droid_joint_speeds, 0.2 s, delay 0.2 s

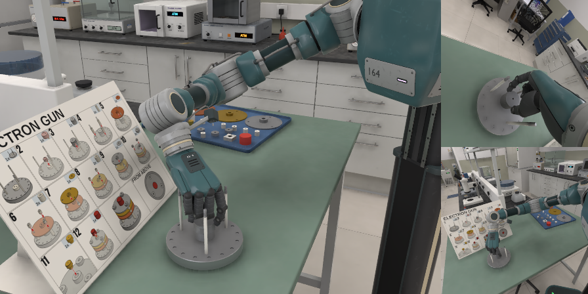R joints 57 27 -61 81 91 -76 -59, 532 6 63, 0 1 -100, -20 98 1, 14, tips 1 25 125, 31 63 125, 7 45 69, -10 42 62, -21 41 56. Torso joints 752. Base. Camera 805 635 523, -40 -82 -41, -90 44 -1

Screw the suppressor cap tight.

[0.00, 0.00, 0.00, 0.00, 0.00, 0.00, 0.00, 0.94, 0.016, 0.003, -0.009, -0.012, 0.004, 0.001, 0.000, 0.000, 0.000, 0.000, 0.000, 0.000, 0.000, 0.000, 0.000, 0.000, 0.000, 0.000, 0.00]
